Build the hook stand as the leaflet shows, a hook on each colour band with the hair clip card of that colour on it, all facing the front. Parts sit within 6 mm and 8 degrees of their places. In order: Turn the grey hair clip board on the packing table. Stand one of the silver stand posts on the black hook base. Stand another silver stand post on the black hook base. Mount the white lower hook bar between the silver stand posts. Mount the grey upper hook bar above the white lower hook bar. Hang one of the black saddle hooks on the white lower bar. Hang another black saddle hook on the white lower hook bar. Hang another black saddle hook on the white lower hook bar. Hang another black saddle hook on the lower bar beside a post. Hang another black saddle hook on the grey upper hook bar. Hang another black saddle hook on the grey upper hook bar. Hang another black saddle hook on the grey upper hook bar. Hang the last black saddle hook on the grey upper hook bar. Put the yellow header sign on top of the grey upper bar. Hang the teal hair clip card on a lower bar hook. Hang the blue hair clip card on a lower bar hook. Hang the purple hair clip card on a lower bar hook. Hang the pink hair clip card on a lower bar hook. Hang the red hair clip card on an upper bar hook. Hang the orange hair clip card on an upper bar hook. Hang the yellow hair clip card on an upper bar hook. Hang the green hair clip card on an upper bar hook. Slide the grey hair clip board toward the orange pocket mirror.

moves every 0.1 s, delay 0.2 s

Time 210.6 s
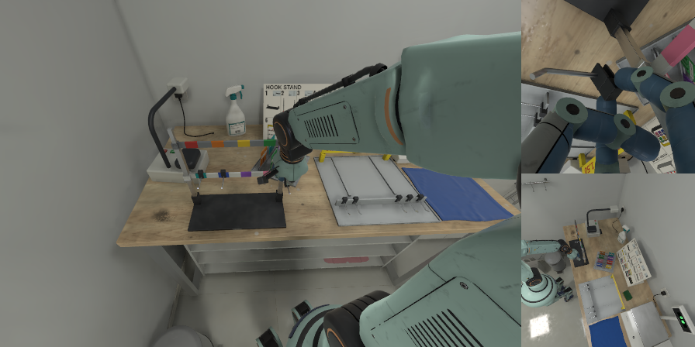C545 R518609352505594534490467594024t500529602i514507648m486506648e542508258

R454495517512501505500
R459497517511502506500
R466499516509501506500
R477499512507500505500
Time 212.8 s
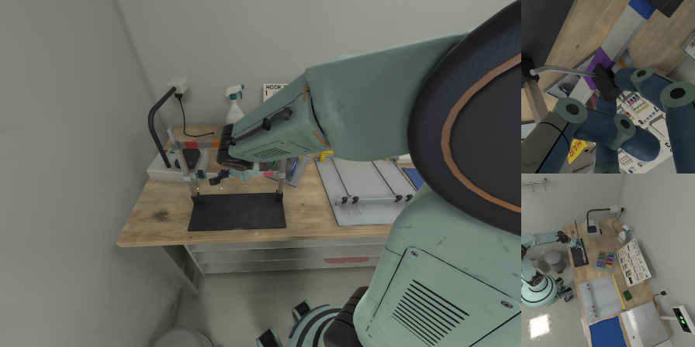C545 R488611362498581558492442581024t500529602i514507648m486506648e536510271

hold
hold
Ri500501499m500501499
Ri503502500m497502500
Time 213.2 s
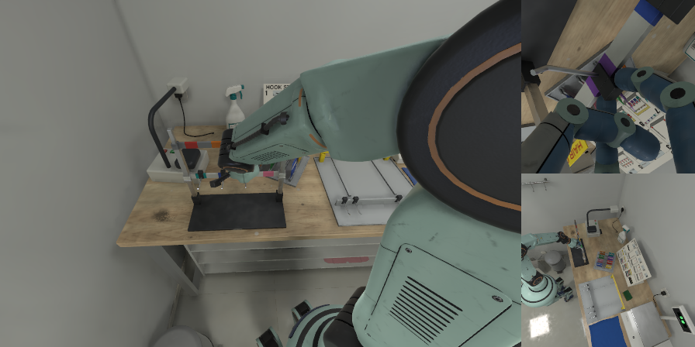C545 R488612362498581558492442581024t500529602i514507648m486506648e536510272

hold
Ri503502500m497502500
Ri503502499m497502499
Rm497502500
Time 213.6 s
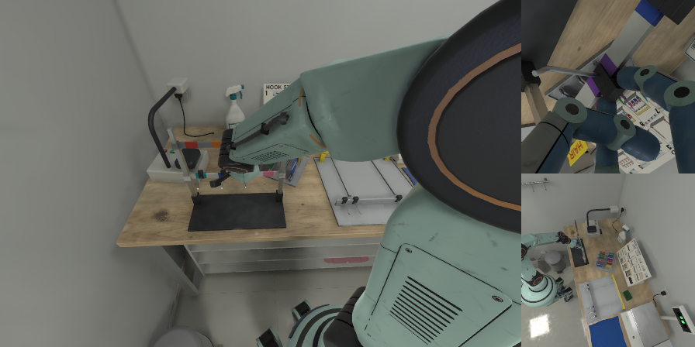C545 R488613362498581558492442581027t500529602i516508648m484508648e536510272

Ri502502499m498503499
Rm499502499
hold
hold
hold
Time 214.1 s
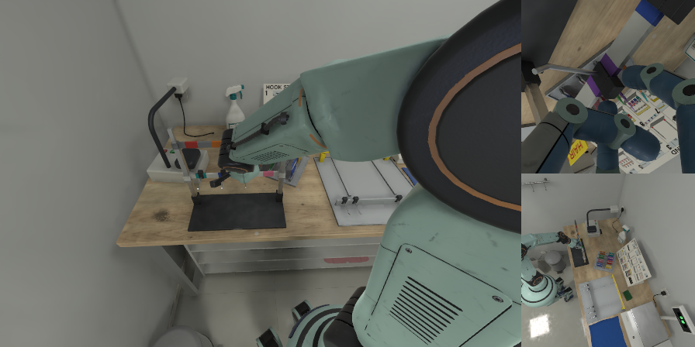C545 R488612362498581558492442581033t500529602i519511647m481511647e536510272

R500497499
R501494497
R502489493
R505485490499500500500
R515490489496500501500
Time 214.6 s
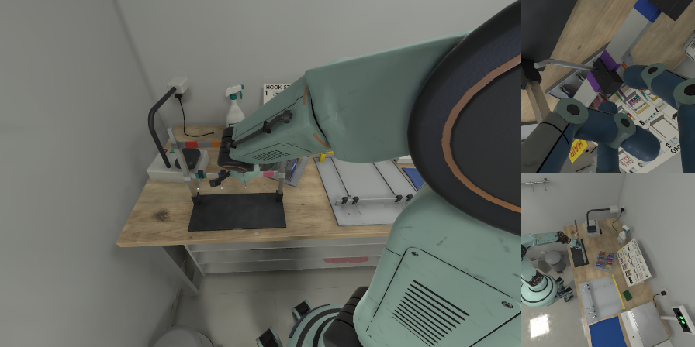C545 R489611361498581558492442581033t500529602i519511647m480511647e537510271

R528499489493500501500
R540507490490500502500
R547512490487500502500
R551514490486500502500
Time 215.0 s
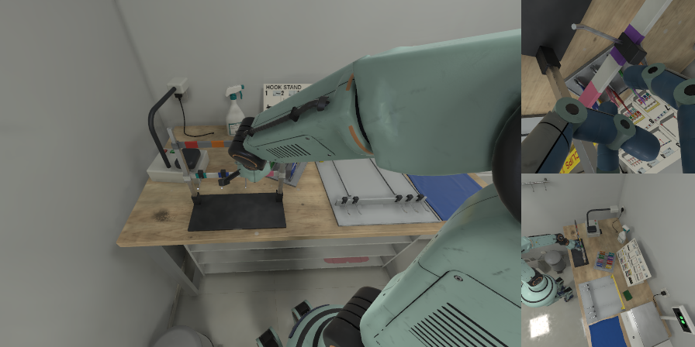C545 R500609356496586550493449586033t500529602i519511647m480511647e543508262

R550515490487500502500
R550515491487500502500
R549515491487500502500
R549515491488500502500
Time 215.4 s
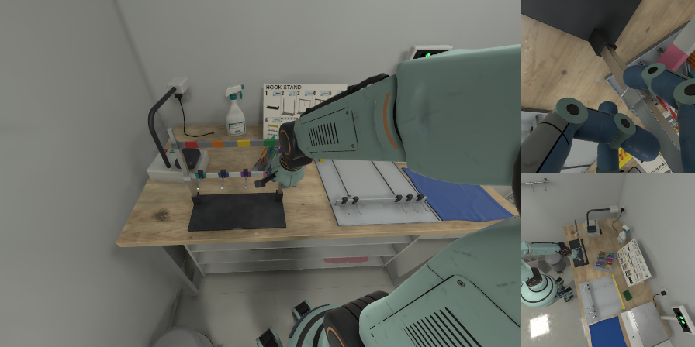C545 R523615351492594532495467594033t500529602i519511647m480511647e541508259

R550515492490500501500
R552515494493501500500
R552514497
R552513499502502499500
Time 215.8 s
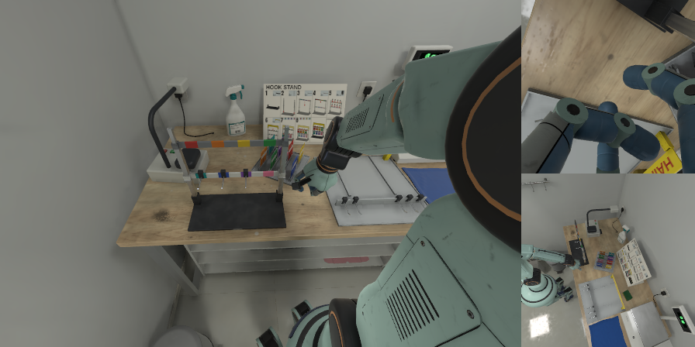C545 R542621348489597520496480598033t500529602i519511647m480511647e539509264

R552513501506502498500
R552513504509503497500
R552513505511503497500
R552512506513503497500
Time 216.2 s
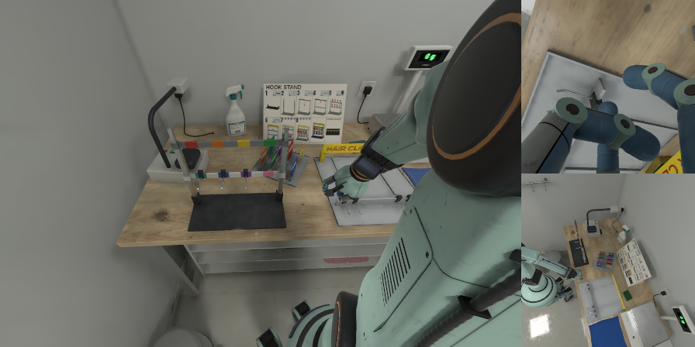C545 R564626348489596525499475597033t500529602i519511647m480511647e540510271

R553512506514504497500
R553512506514504497500
R552512506513503497500
R552513506514503497500
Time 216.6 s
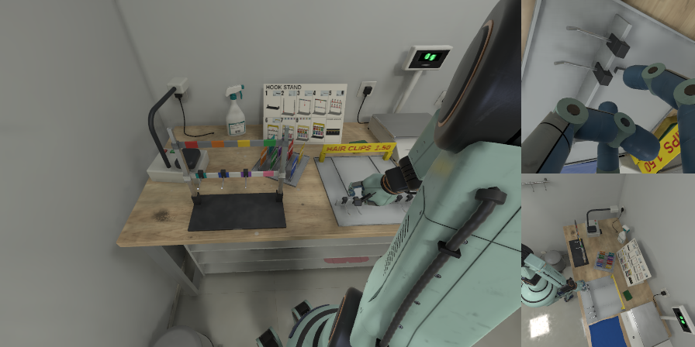C545 R588631351494590544504456590033t500529602i519511647m480511647e547511280

R552513507514504497500
R552512507514504497500
R551512507513504497500
R547511506512503497500
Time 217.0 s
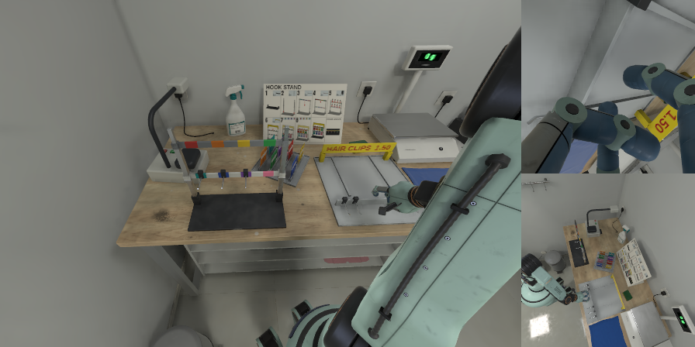C545 R611636354499579561507439579033t500529602i519511647m480511647e563516289

R539509506511502498500
R526506504508502499500
R515504502505502499500
R506502502
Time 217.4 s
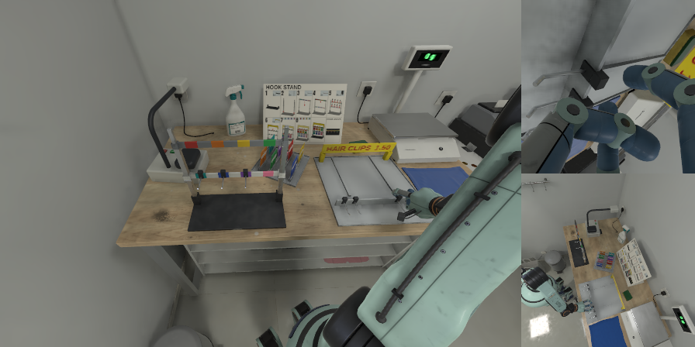C545 R630640357504567574508426567033t500529602i519511647m480511647e581524294

hold
hold
hold
R500503501
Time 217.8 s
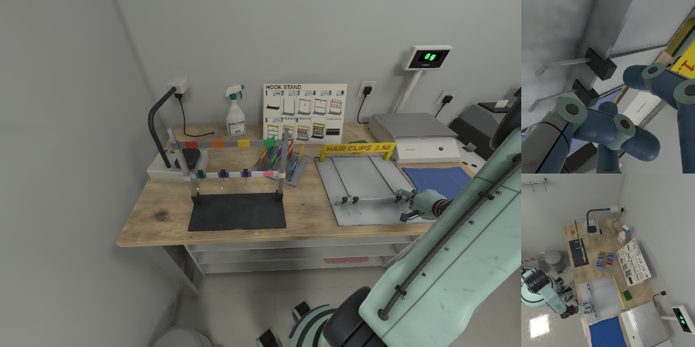C545 R633641358506565576508424565033t500529602i519511647m480511647e585526295

R500506503
R500510506
R500512507501500500500
R500510506
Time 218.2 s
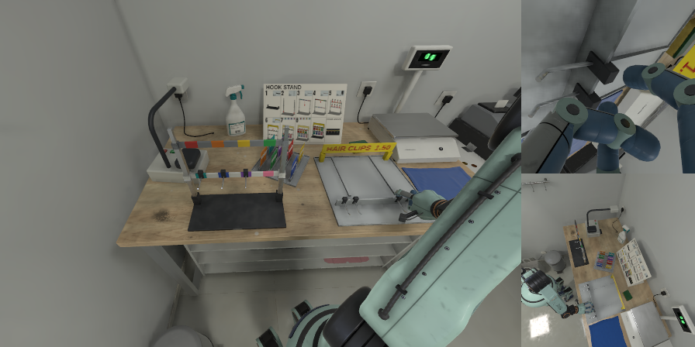C545 R633643358506565576508424565033t500529602i519511647m480511647e586527296

R500507504
hold
hold
R500500500
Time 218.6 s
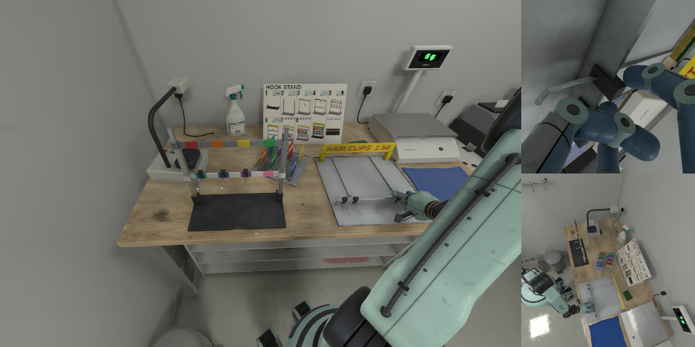C545 R633647361506565576508424564033t500529602i519511647m480511647e588530299

hold
Ri497498501m503498501
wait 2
Ri496498500m503498500
Ri496498499m504498500
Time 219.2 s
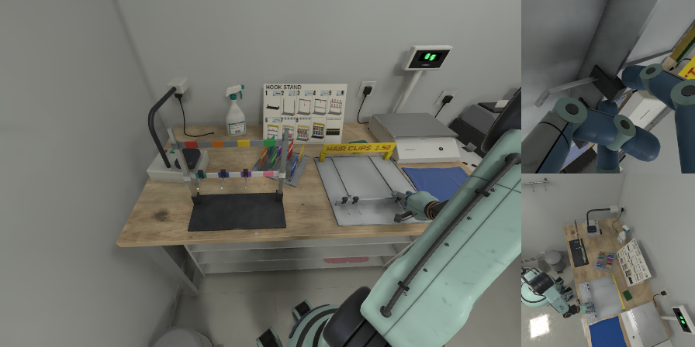C545 R633647361506565576508424564031t500529602i518510648m482510647e588530299

Ri495498499m504498500
Ri495497499
Rm504498499
Ri495498499m505497499
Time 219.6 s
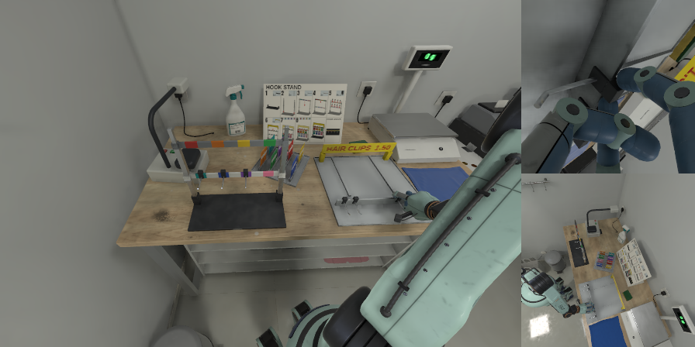C545 R633647361506564576508424564026t500529602i515508648m485509648e588530299

Ri493498497m506497498
Ri492498496m507496497
Ri492498497
Ri492499497
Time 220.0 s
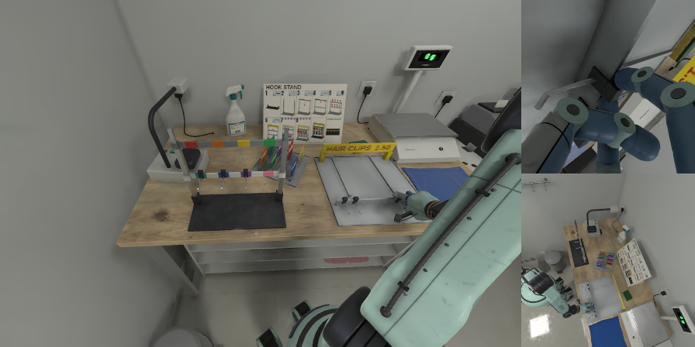C545 R633646361506564576508424564025t500529602i513507648m485509649e588530299

Ri491499496m507496497
R500500500i491500497
R500497500
R500492500
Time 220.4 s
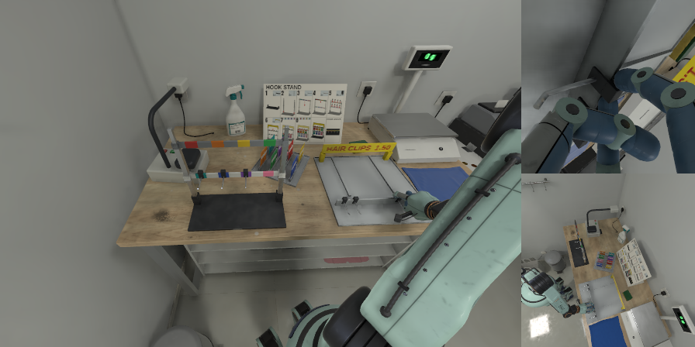C545 R633646361506564576508424564025t500529602i513507648m485508649e588530299

R500485500
R498479500499500500500
R491478500497500501500
R481480499493500502500
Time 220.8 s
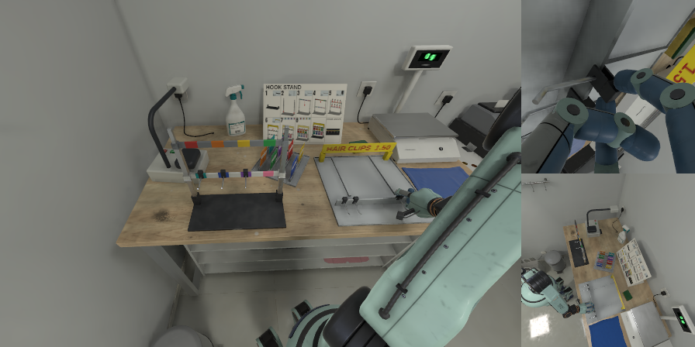C545 R633642361506565576508424564024t500529602i512507648m484506649e586528297

R468484497488499503500
R458487496485499505500
R452489495483500505500
R451490495482500505500
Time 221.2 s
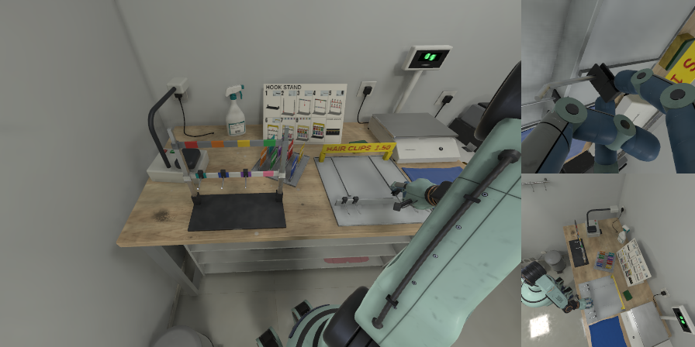C545 R622634360503574567510433574024t500529602i512508648m484506649e574520293

R450490495481499505500
R451490495481499505500
R451490495481499506500
R451491495481499506500
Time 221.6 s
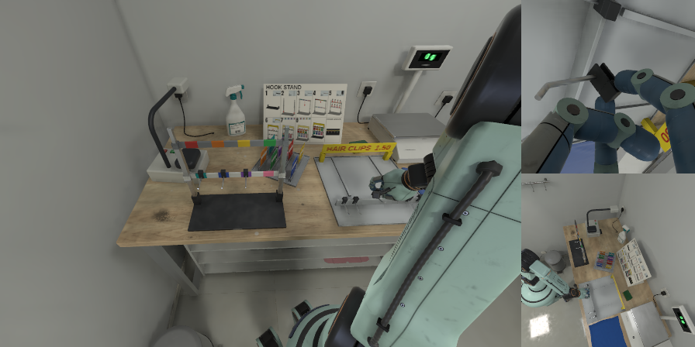C545 R600629357497589545513456589024t500529602i512508648m484506649e556514287

R451491495482500504500
R451491494485500502500
R449491493489499500500
R448490492492499497500
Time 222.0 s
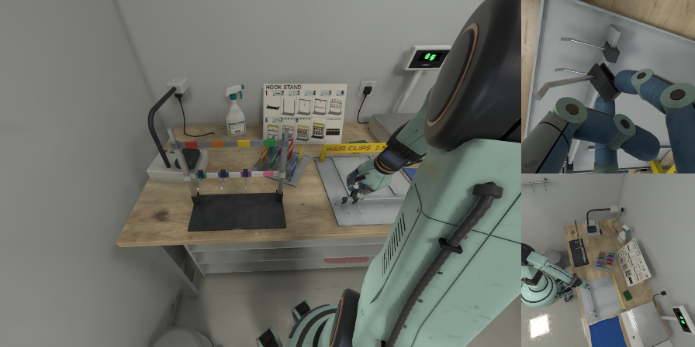C545 R579625354492598521515481597024t500529602i512508648m484506649e547512282

R448490491497499493500
R448490491501498489500
R448491489504498487500
R448491489506498486500
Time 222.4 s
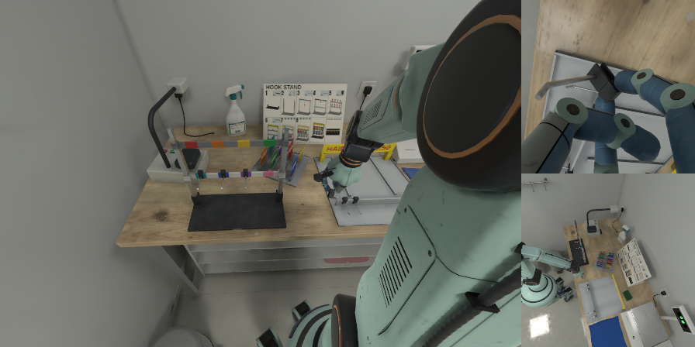C545 R556621350501599512513488598024t500529602i512508648m484506649e540510273

R450490491508498486500
R453490494509498487500
R458491498510498491500
R464492502511498495500
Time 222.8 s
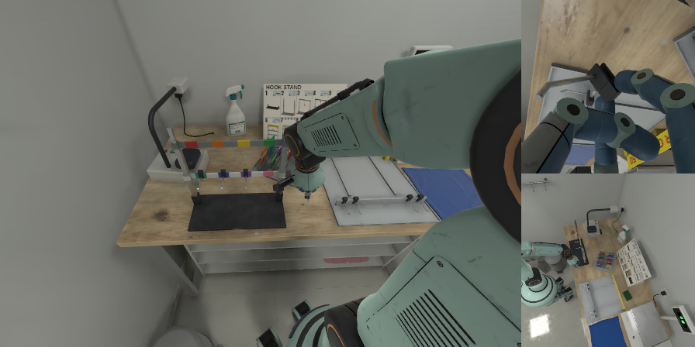C545 R535617346523595523504475597024t500529602i512508648m484506649e540509262

R470492507512498499500
R475491511513497502500
R480492515514497506500
R484492519516497509500
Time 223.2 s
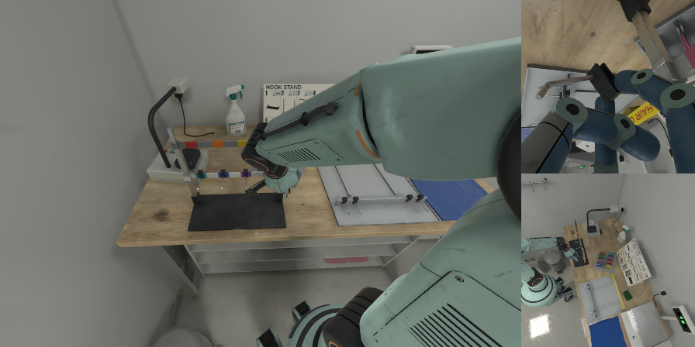C545 R518612349528586542499456590024t500529602i512508648m484506648e543509263

R486492520516497509500
R486492520516496509500
R488493518515496509500
R490494515512497508500
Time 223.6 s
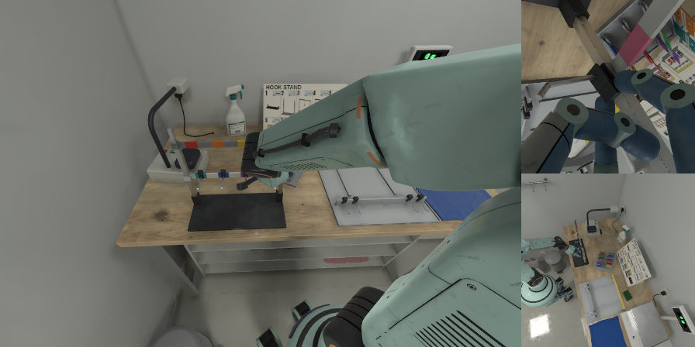C545 R511608358515577563502437577024t500529602i512508648m484506648e544508262

R493495511509498505500
R496497507506499503500
R498499503
hold
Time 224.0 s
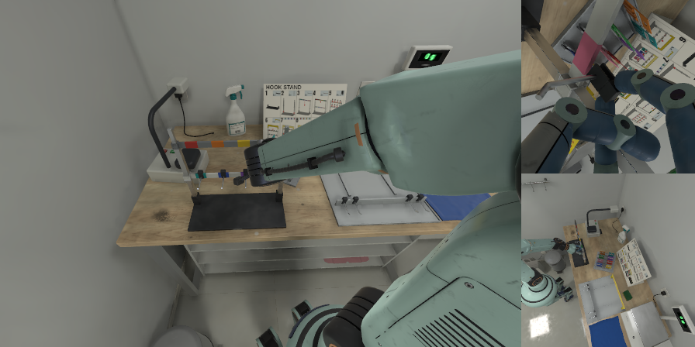C545 R508606363507569572505427569024t500529602i512508648m484506648e543508262

hold
R500500500500499499500
R499501500501498498500
R499502499501496495500
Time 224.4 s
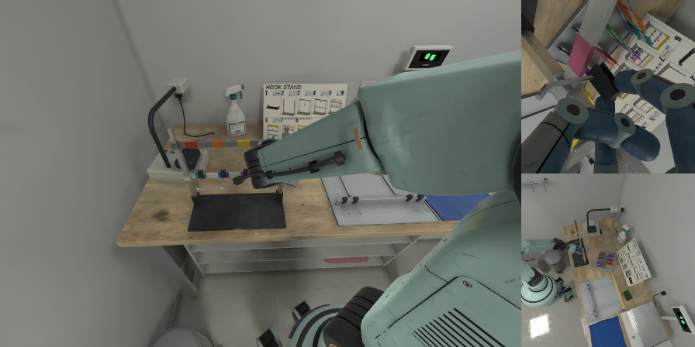C545 R507606364506568573505426568024t500529602i512508648m484506648e543508262

R499503499501494493500
R500505499501494493500
R500507499501495494500
R499510499500496496500
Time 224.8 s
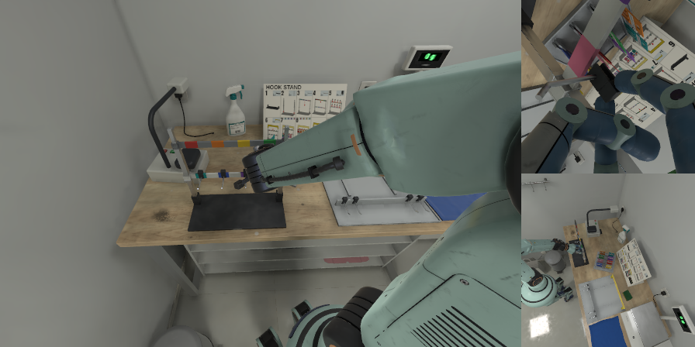C545 R507607363506566575495425566024t500529602i512508648m484506648e543509263

R500512500500498498500
R500511500
R500508500
R500504500
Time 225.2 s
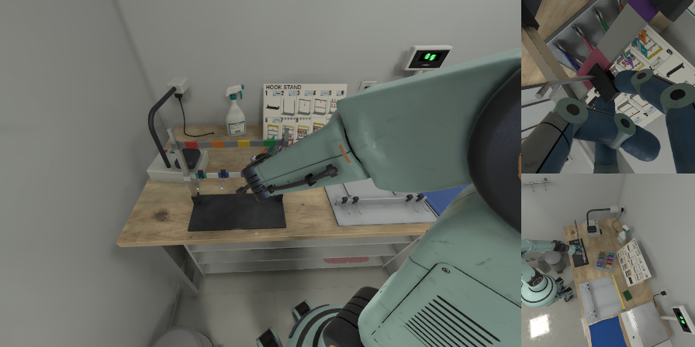C545 R507612363506566575488426566024t500529602i512508648m484506648e541509266

hold
hold
hold
Ri503502500m496502500
Rm497502500
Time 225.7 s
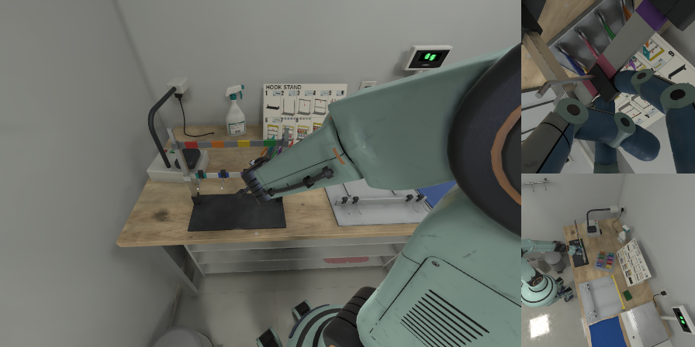C545 R507613363506565575488426566024t500529602i512508648m484506648e540509267

Ri503502500
Ri503502500m497502500
Ri503501499m498503499
Ri503501499m498503499
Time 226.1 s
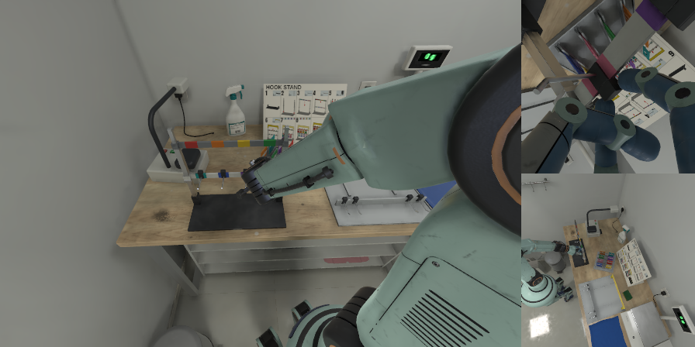C545 R507613363506565575488426566029t500529602i515510648m481507648e540509267

Ri503501499m500503499
Ri503501500
hold
Ri501500500
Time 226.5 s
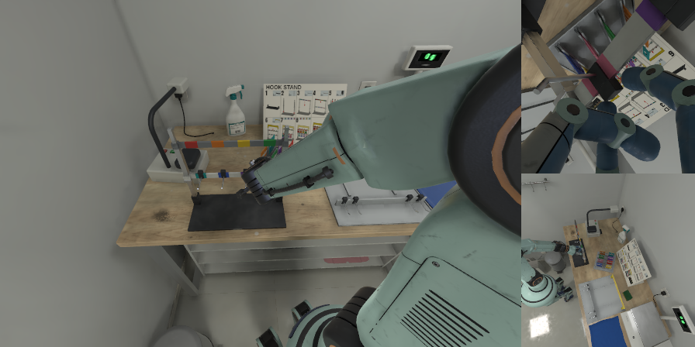C545 R507613363506565575488426566033t500529602i518511647m480511647e540509267

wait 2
R500498498
R500495495
R500490490m500500499
R503487487498500499500
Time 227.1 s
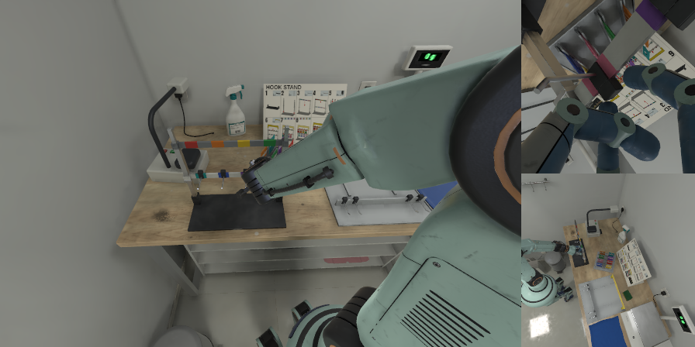C545 R507613363506566575488426566033t500529602i519511647m480511647e540509267

R512491487494501498500
R521497488490502498500
R529504489485503498500
R535509490482503497500
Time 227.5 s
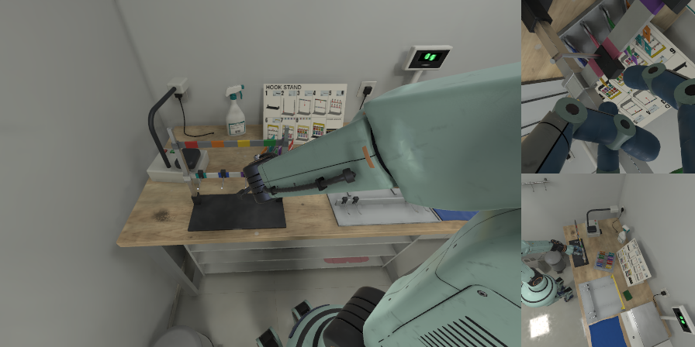C545 R510609357508570571487430570033t500529602i519511647m480511646e546508258

R538510491482503497500
R538510491482503497500
R537511490481502496500
R537511491481502496500
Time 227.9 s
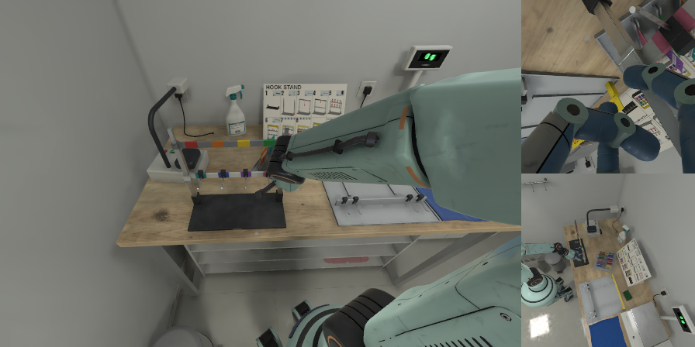C545 R524612353512583554488447584033t500529602i520511647m480511646e546508254

R537511491481503496500
R538511490481503497500
R538511491482503497500
R540512491483502497500
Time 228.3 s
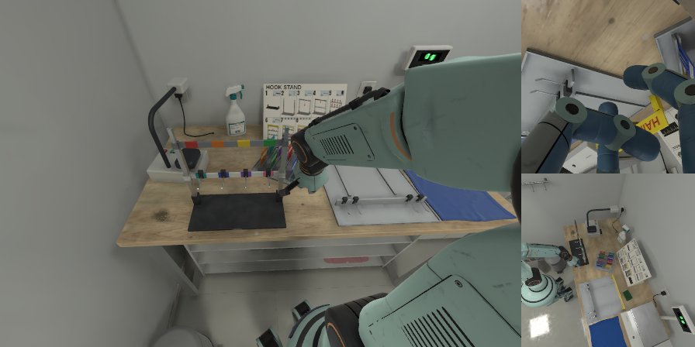C545 R541617348518594529490473596033t500529602i520511647m480511646e541508258

R541511493487502499500
R544511496491501501500
R547511498496500503500
R548511500501499506500
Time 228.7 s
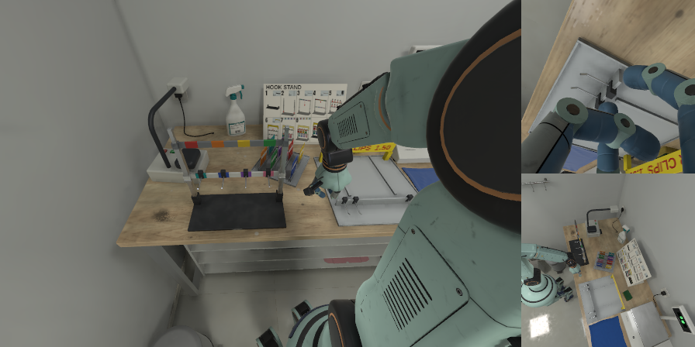C545 R560622343519598504493498600033t500529602i520511647m480511646e539510272

R551511502506499509500
R552510504510498511500
R554510505512498512500
R554511506513498511500
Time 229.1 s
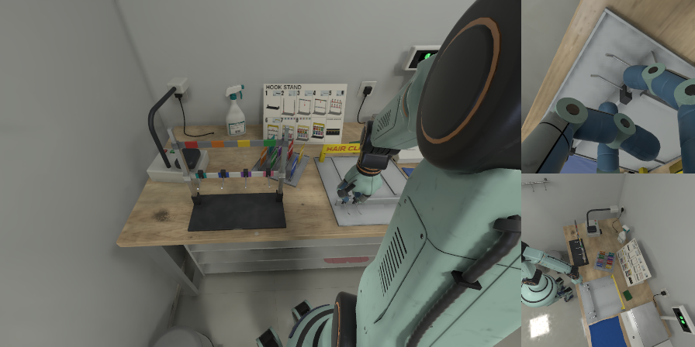C545 R579626344509599506493495600033t500529602i520511647m480511646e543511278

R554511506513498511500
R555511506513498512500
R554511507513498512500
R551511507514498510500
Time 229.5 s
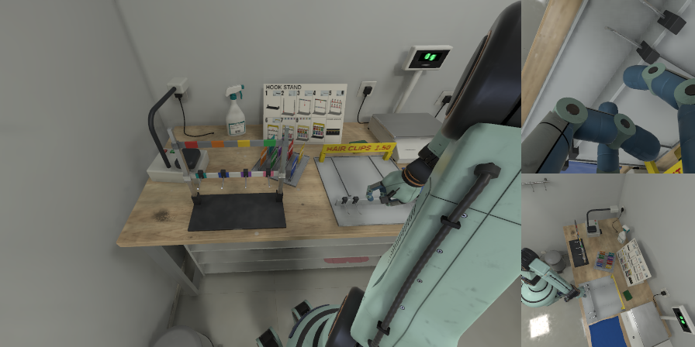C545 R602631347490596524493475597033t500529602i520511647m480511646e557514288

R547510507514498508500
R541509506514499505500
R535509507515500501500
R529508508515501497500
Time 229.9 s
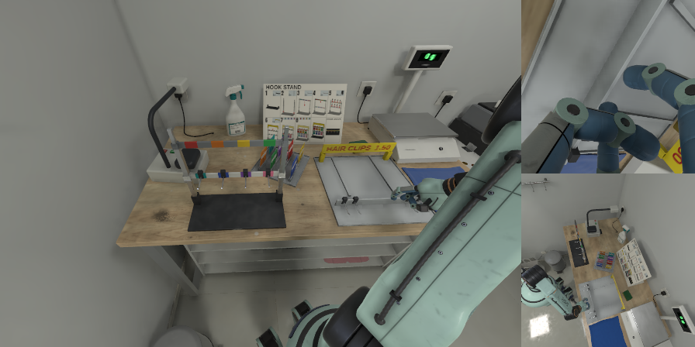C545 R624635351473587542496455589033t500529602i519511647m480511646e581524294

R523507508516502494500
R519507508516503492500
R516507508514503492500
R512506507511503493500
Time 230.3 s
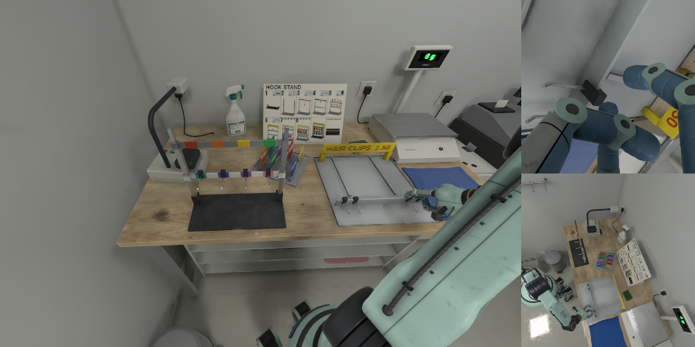C545 R638639355475575561496436577033t500529602i520511647m480511646e594531294

R509503505508502494500
R505502502505501496500
R502501500503501499500
hold
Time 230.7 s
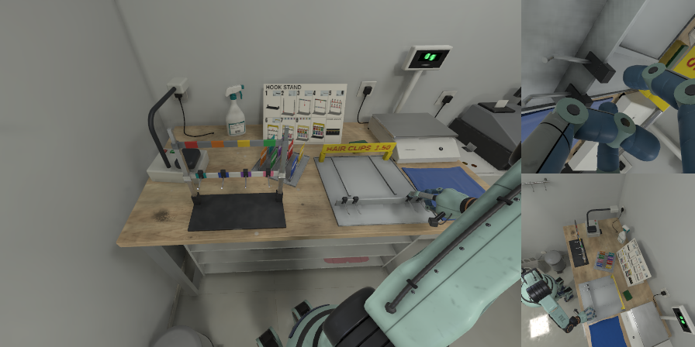C545 R644641358485565574491424565033t500529602i520511647m480511646e598534294

hold
hold
R499502502
R499506504
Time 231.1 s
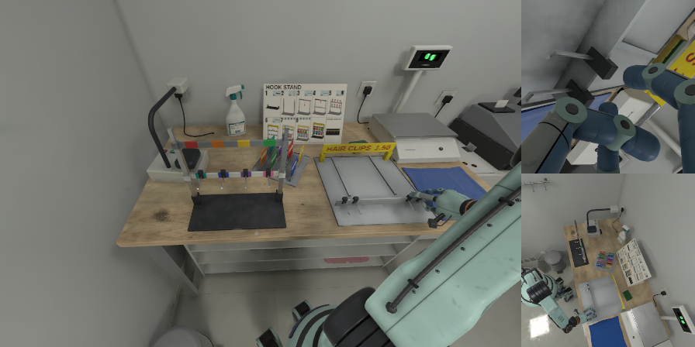C545 R645641358487564576491423563033t500529602i520511647m480511646e599534294

R499510506
R498512507499500499500
R498510506
R498506504500501500500
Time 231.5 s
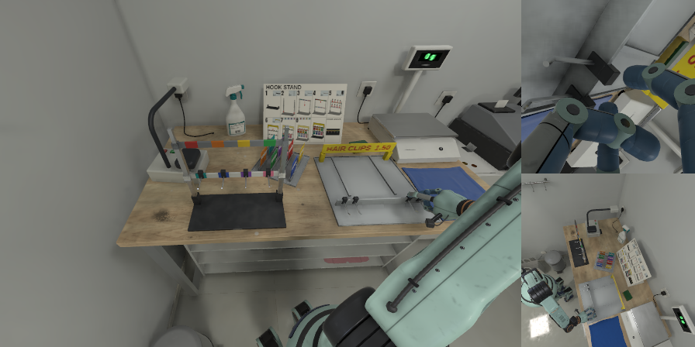C545 R644643359487564576491423563033t500529602i520511647m480511646e600536296

R499503502
hold
hold
Ri497498501m503498501
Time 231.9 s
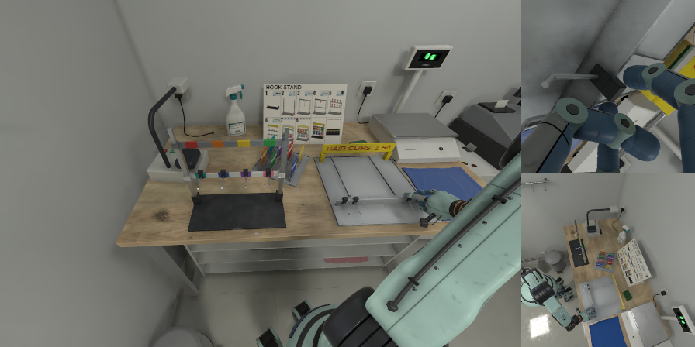C545 R644646361488564576491423564033t500529602i520511647m480511646e600537297

hold
hold
Ri497498500m503498500
Ri496498500m503498501
Ri496498499m503498500
